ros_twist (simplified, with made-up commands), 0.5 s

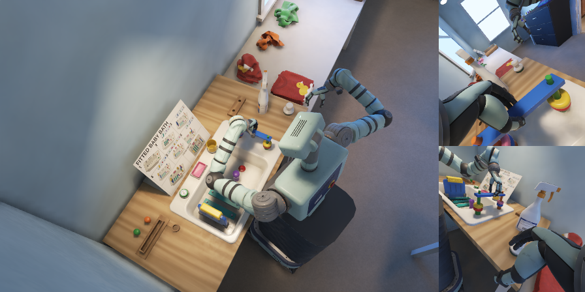R 267 -428 209, -21 38 -90, 87 50 0, 56, tips 13 5 105, 18 73 105, 4 73 106. L 406 -82 211, -16 -3 -99, -26 97 1, 23, tips 13 -21 104, 18 -56 105, 4 -57 105. Base. Camera -107 557 1597, 37 -29 -88, -72 -69 -8

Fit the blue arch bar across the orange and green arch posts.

right_twist: {linear: {x: 0.000, y: 0.000, z: 0.000}, angular: {x: 0.00, y: 0.00, z: 0.00}}
right_gripper: {position: 0.056}
right_thumb: {thumb_x: 0.000, thumb_y: 0.000, thumb_z: 0.000}
right_index: {index_x: 0.000, index_y: 0.000, index_z: 0.000}
right_middle: {middle_x: 0.000, middle_y: 0.000, middle_z: 0.000}
left_twist: {linear: {x: 0.001, y: -0.001, z: 0.002}, angular: {x: 0.00, y: 0.00, z: 0.00}}
left_gripper: {position: 0.030}
left_thumb: {thumb_x: -0.003, thumb_y: 0.041, thumb_z: 0.010}
left_index: {index_x: 0.001, index_y: -0.029, index_z: 0.006}
left_middle: {middle_x: -0.001, middle_y: -0.017, middle_z: 0.004}
cmd_vel: {linear: {x: 0.000, y: 0.000}, angular: {z: 0.000}}
